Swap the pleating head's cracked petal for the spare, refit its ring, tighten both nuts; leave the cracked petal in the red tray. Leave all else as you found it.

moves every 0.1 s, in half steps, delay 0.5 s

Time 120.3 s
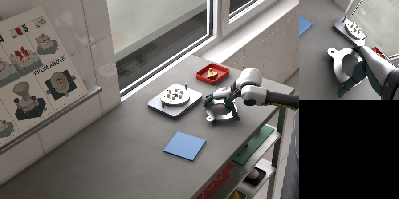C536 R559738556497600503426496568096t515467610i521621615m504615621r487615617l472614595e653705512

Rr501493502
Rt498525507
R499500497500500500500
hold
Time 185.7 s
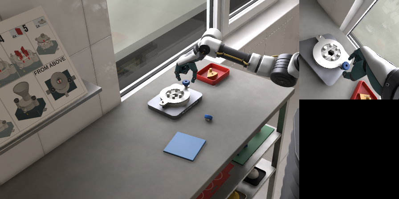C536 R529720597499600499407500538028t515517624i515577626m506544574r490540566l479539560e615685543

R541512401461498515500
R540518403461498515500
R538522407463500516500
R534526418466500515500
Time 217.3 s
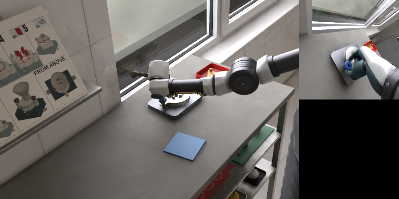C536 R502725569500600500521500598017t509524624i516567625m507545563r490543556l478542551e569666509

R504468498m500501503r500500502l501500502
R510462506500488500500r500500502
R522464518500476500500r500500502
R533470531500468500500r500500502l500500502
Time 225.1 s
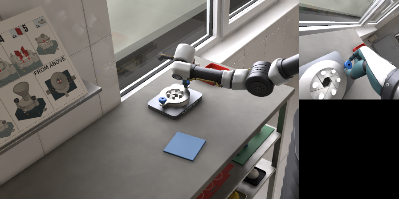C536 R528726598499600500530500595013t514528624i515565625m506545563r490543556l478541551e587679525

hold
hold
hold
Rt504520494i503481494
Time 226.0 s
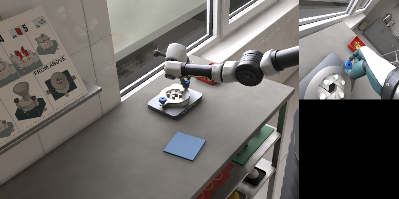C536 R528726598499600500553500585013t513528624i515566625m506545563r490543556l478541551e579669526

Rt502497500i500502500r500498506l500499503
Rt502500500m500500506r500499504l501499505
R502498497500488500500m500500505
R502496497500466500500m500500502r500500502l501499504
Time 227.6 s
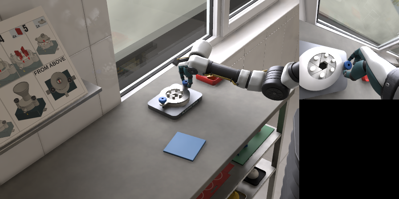C536 R529725598500600500453500588023t515520624i515573625m506543574r490540566l478539560e604689530

hold
Rt500501500i500498500
Rt500504500i500495500
Ri500495500
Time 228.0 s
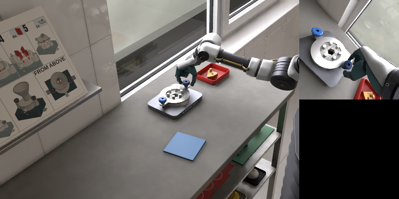C536 R529725598500600501407500538023t515520624i515573625m506543574r490540566l478539560e614687540

Rt500504500i500495500
Rt500503500i500495500
Rt500503501i500499500
Rt500501500i500497499
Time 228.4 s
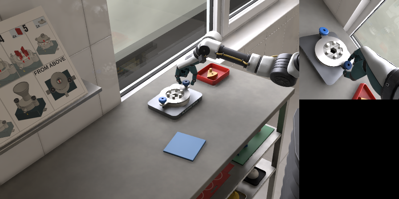C536 R528725598500600500405500530022t515521624i515572625m506543574r490540566l478539560e615684542

Rt502515496i503482495m500500498r500500498l500500498
Rt503529489i505469487m500500497r500500497l501500497
Rt504536484i507463482m500500497r500500497
R500496496m500500497r500500497l501501497
Rt504536485i505463482m500500497r500500497
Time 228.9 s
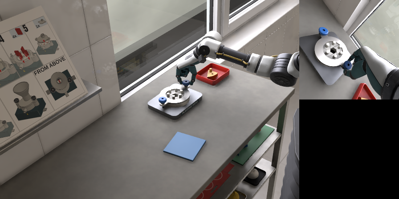C536 R529725598500600500405500530016t515525625i515568626m507543574r490540566l478539560e615684542

Rm500500497r500500497l500500498
Rm500500497r500500497l500500498
hold
Rt505536484m500500497r500501497l500501498
R502496497500506500500
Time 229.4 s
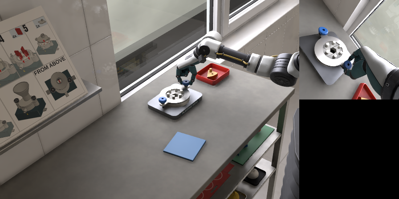C536 R529725598500600500405500530012t515527624i516565625m507543571r490540563l479539557e615684542

R502496497500524500500m500500497l500501498
R502496497500542500500m500501498r499501499
R501496498500552500500
R503496499500554500500
R503496499502554501500t508536484m500501499r500501499l500501499
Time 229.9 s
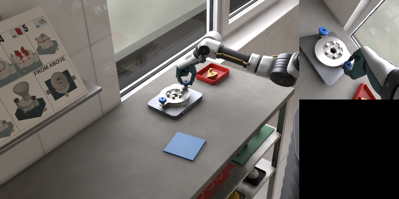C536 R528725598500600500405500530012t514527624i515565625m507543566r490540558l479540553e614684542

R503496499503554499500
R503496499501554498500
R501496498500554500500
R501496498500554500500
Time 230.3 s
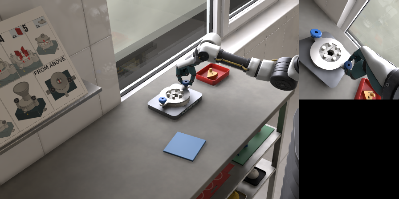C536 R528725598500600499414500551012t512527624i515565625m507544563r490542557l478541551e614687539

R502496497500550500500t510537484i507465483r500501500
R504496498501538498500
R504496498501526498500
R502496497500520500500
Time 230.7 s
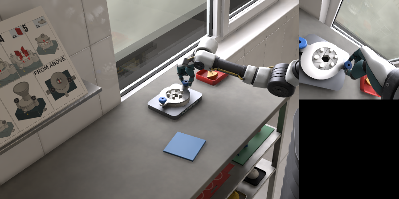C536 R528725598500600500438500579013t512527624i515565625m507545563r490542556l478542551e609690533

R502496497500518500500
R502496497500518500500
R502496497500518500500
R502496497500518500500t511537483
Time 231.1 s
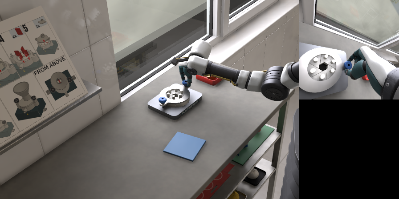C536 R528725598500600500467500594013t512527624i515564625m507545562r490543556l478542551e603689529

R502496497500518500500
R502496497500518500500
R501496498500518500500
R501496498500520500500
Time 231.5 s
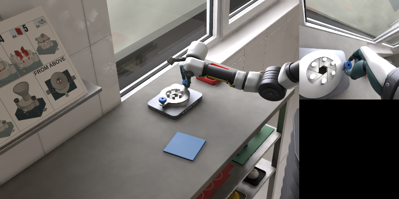C536 R528725598500600500479500598013t512527624i515565625m507545562r490543556l478542551e600688528

R501496498500520500500
R502496497500520500500t513537483
R502496497500518500500
R501496498500518500500
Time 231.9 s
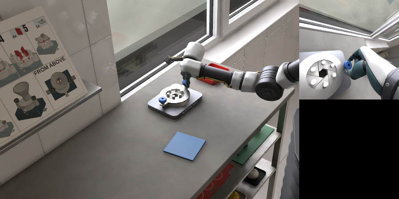C536 R528725598499600500490500600013t512527624i515565625m507545562r490543556l478542551e597687527

R501496498500518500500
R501496498500520500500
R501496498501520498500
R501496498500494500500
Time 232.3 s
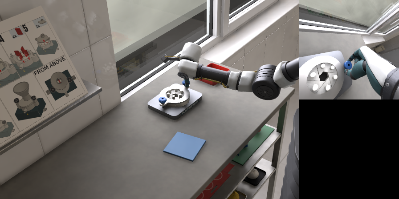C536 R529725598499600500503500600013t512527624i516565625m507545562r490543556l478542551e594685526

hold
hold
Ri507466484
hold
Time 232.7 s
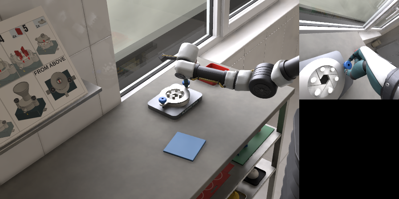C536 R529725598499600500515500599013t513527624i516564625m507545562r490543556l478542551e591683526

R499496497500508500500
R501496498500522500500
R501496498500536500500
R501496498500544500500
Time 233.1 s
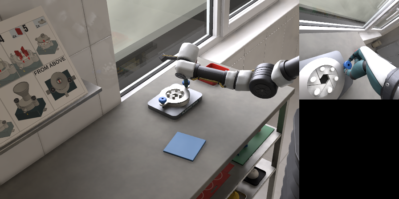C536 R529725598500600499512501599013t514527624i515564625m507545562r490543556l478542551e592683526

R501496498500542500500
R502496497500530500500t513538482
R502496497500490500500
hold
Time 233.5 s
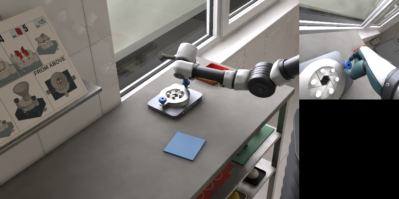C536 R529725598499600499520501598013t514527624i515564625m507545562r490543556l478542551e590682526

hold
hold
hold
Rt507524492i503479492
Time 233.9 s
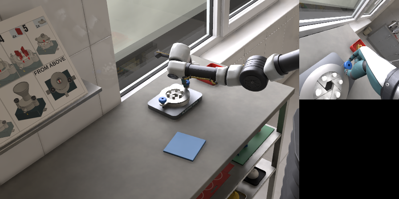C536 R528725598499600499542501591013t512527624i515565625m507545562r490543556l478542551e583675526

R501496498t501504499i500496499
Rt500498500i500502500
Rt501497500i500503500
Rt501493500i500507500m500499502r500499501l500499501
Rt501494500i500508500m500499506r500500503l501497503
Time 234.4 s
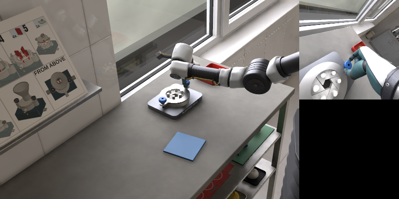C536 R529725598500600499533501594013t515527624i515565625m507545562r490543556l478542551e586678525

Rt500497500i500504500r500499504l501497505
Rm500500506r500497504l501499506
R502492497500494500500t500498500i500502500m499500506r500498505l500500504
R502484497500480500500i500503500r500500504l500500503
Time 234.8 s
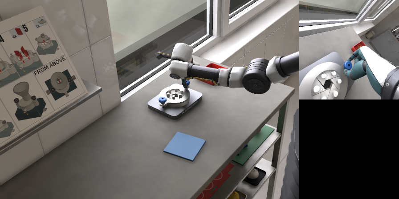C536 R528725598499600499533501594018t515523624i515568625m507545562r490543556l478542551e586678525

R502476497503468499500t500491500i500510500m500500503r500500504
R504470498504466500500t500480500i500520500r500500502l500500502
R504464498510470503500t500478500i500522500r500500502
R504456493516474509500t500485500r500500501l501500501
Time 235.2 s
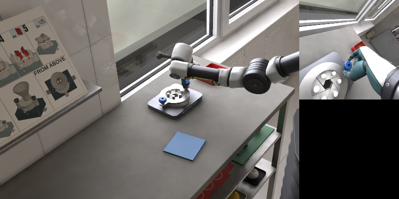C536 R529725598499600499533501594025t515519624i515573625m507544570r490541561l479539556e586678525

R509452484520478514500i500505500
R516454477523478516500
R523458469525478517500
R527462462525478517500
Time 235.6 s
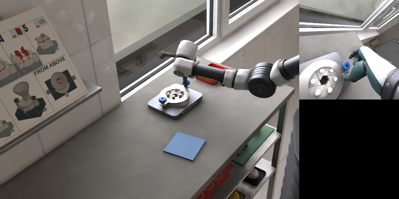C536 R529721598500600501514499599047t515505624i515590626m506544574r490540565l478539559e590682526

R531464455527478518500
R532464454527478518500
R534466453527476518500
R533464455527476518500
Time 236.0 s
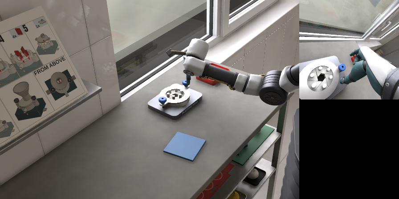C536 R530713596490598514499486599062t515494624i515599626m506544574r490540566l479539560e601691524

R532468456525478517500
R527470462521482515500
R519478472515486511500
R507488483509492505500
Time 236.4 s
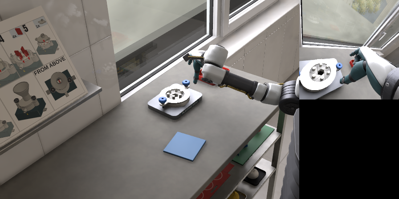C536 R535706588475592529487467594062t515494624i515599626m506544574r490540566l479539560e617700520

R501494494503496502500
hold
hold
R499498497
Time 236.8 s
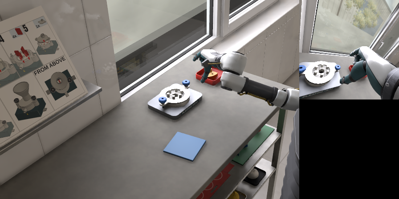C536 R541700581461583539479451584062t515494624i515599626m506544574r490540566l479539560e633704517

hold
hold
hold
hold
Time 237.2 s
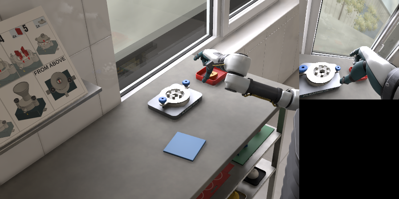C536 R541699580458582540477448582062t515494624i515599626m506544574r490540566l479539560e637705517

hold
hold
hold
hold
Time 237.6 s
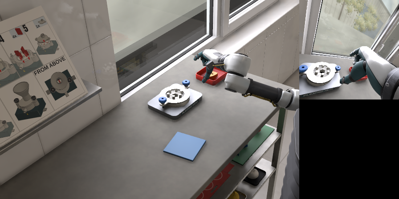C536 R541699579458582539477448583062t515494624i515599626m506544574r490540566l479539560e637705517

hold
hold
hold
hold
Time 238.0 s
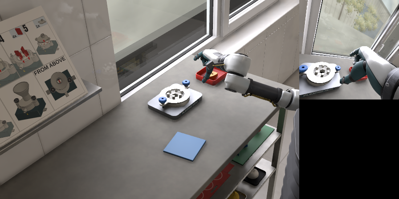C536 R541699580458582539477448583062t515494624i515599626m506544574r490540566l479539560e637705517

done
